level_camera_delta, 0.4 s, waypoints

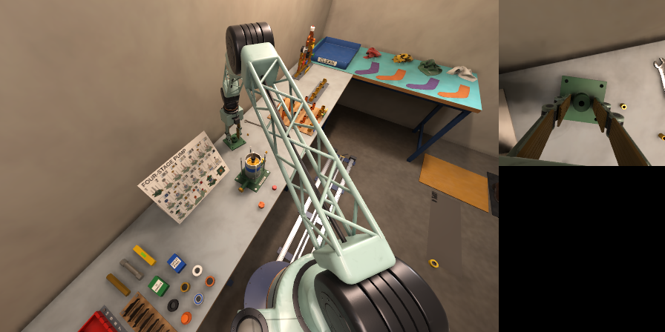R -106 917 889, 0 100 0, 79 0 61, 60. Base. Head -2 55. Camera 1762, 0 82 58, 100 0 0

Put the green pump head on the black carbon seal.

R500500500500500500472 B500500500
